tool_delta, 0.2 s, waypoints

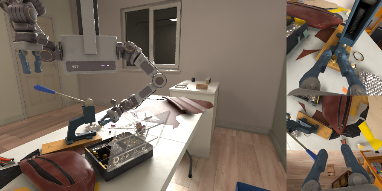R -393 38 576, 0 100 0, -22 0 -97, 28. L -226 341 811, -65 31 -69, -73 0 68, 12. Base. Camera 363, 0 23 97, 100 1 0

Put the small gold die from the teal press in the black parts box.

R500500500500500500500 L522456497498481501488 B500500500
